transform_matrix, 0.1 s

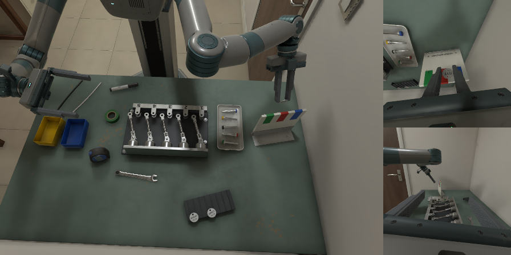R 601 -15 1080, -5 100 -7, 99 4 -12, 128. L 401 683 961, 52 21 -83, -36 93 1, 31. Base. Camera 962 418 1711, -44 -7 -89, -18 98 1
right matrix: 0.112 0.992 -0.053 0.601 0.076 0.045 0.996 -0.015 0.991 -0.115 -0.070 1.080; gripper: 0.128
left matrix: -0.773 -0.361 0.522 0.401 -0.295 0.933 0.207 0.683 -0.562 0.006 -0.827 0.961; gripper: 0.031
base: 0.000 0.000 0.000

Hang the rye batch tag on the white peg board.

right matrix: 0.111 0.992 -0.053 0.601 0.075 0.045 0.996 -0.015 0.991 -0.115 -0.070 1.079
left matrix: -0.773 -0.361 0.521 0.408 -0.295 0.933 0.208 0.675 -0.561 0.007 -0.828 0.937; gripper: 0.029
